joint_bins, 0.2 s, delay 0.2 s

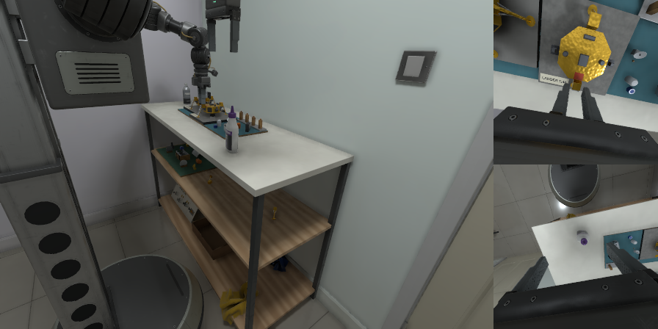R joints 153 7 -126 122 -34 41 -154, 380 -75 1161, 0 0 -100, 0 100 0, 110. L joints 105 44 -120 97 -70 9 -42, 530 371 921, -1 0 -100, -6 -100 0, 23. Torso joints 736. Camera -13 -721 1146, 55 71 -43, 80 -60 4

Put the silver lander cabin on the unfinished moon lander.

128 128 128 128 128 128 128 255 128 113 130 135 132 128 110 136 128
